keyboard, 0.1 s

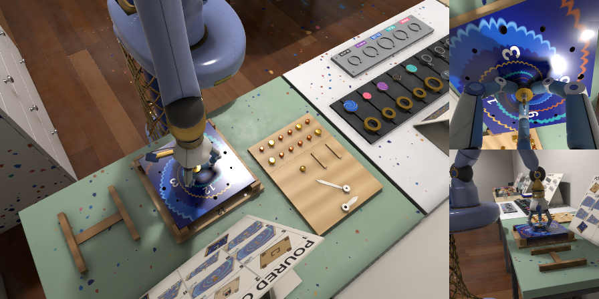R -68 673 332, 1 100 0, 20 0 98, 25, tips 0 -20 133, 18 10 133, -18 10 133. Base. Camera 715, 1 86 50, 100 -1 0

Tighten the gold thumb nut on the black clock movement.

> q1 x19 thumb 0 7 -5 index -8 -4 -9 middle 8 -5 -8
